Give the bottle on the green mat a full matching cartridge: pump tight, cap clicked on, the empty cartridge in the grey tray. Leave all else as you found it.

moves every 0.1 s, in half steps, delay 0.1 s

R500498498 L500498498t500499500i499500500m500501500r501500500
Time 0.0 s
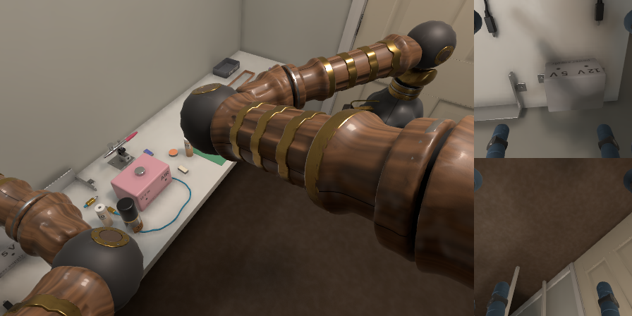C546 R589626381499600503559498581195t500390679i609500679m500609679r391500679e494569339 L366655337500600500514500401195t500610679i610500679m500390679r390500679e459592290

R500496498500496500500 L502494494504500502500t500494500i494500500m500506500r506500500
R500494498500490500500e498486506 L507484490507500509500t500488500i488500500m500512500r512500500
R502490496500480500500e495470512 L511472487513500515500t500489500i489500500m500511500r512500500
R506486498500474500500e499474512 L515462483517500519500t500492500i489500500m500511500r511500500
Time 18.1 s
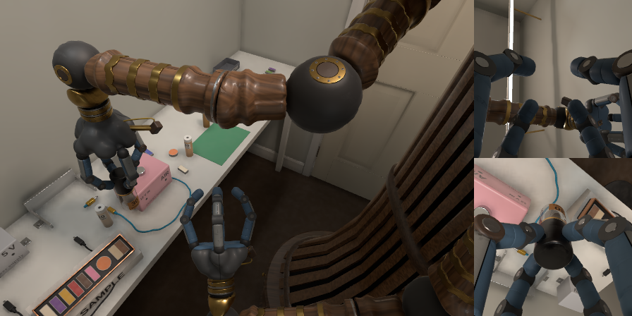C546 R434635366500600495434496425038t500472678i529500678m500530679r471500678e534558341 L493635352495442581499581558063t500541679i541500679m500459679r458500678e594636292

R570454556466504495500
R574466558464504493500e476450504
R576472558462502493500e457414513
R574472558462502493500e442390528
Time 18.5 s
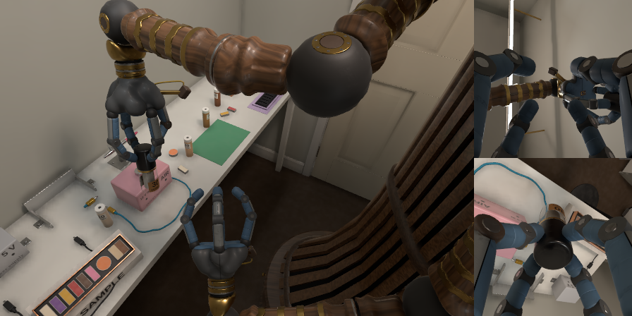C546 R450623378502594467431477431038t500472678i529500678m500530679r471500678e533549339 L493635352495442581499581558063t500541679i541500679m500459679r458500678e594636292

R574472558464502493500e430382549
R576474558464502493500r541502473e425384566 Le498500502
R578472556462502493500e423390586 L502498504
R576472556462502493500e422400606 L497498518
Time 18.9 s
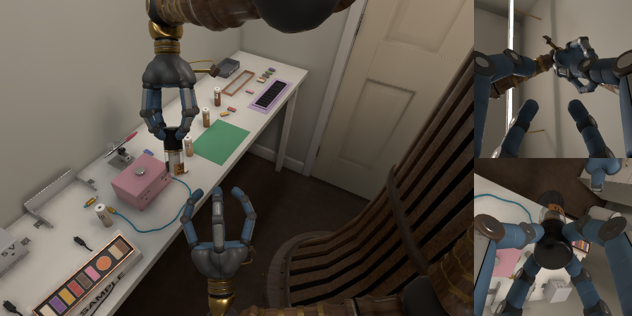C546 R467617389504581442429461441038t500472677i529500678m500530679r471500678e520524348 L493635352495442581499581558063t500541679i541500679m500459679r458500678e594636292

R574474554464502493500e424412625 L489498533
R571484540464502493500e437442616 L484498549
R565496519468500494500e456490583 L482500555
R545510493480498494500e479512535 L485498545
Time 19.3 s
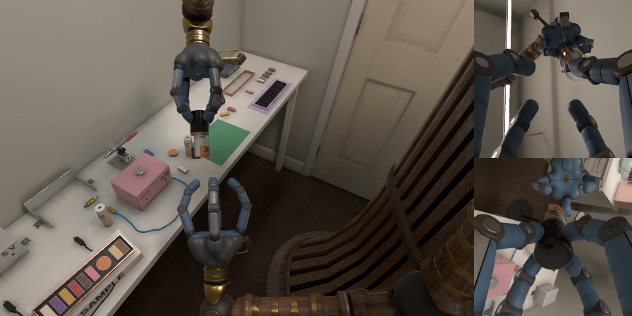C546 R482612398504562422426449456038t500472677i529500678m500530679r471500678e505505372 L490635361495442581499581558063t500541679i541500679m500459679r458500678e591637294

R522518476492498497500 L490498531
R508512481 L497498514
R502504494
hold
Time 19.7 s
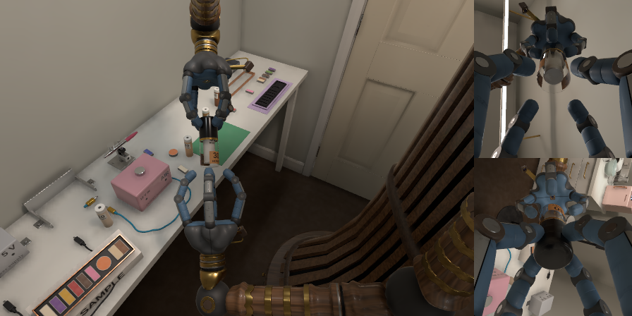C546 R486615394506558418426448458038t500472677i529500678m500530679r471500678e503507375 L488634366495442581499581558063t500541679i541500679m500459679r458500678e588637297

hold
hold
hold
hold
R503506488498500500500
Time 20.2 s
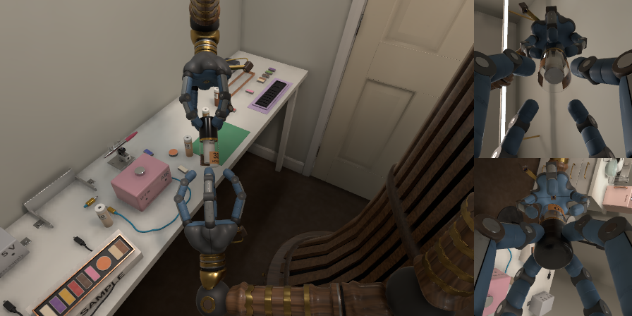C546 R486615394506558419426448458038t500472677i529500678m500530679r471500678e503507375 L488634366495442581499581558063t500541679i541500679m500459679r458500678e588637297

R504514474
R505520466498498500500
R503520464
R504518470498500498500
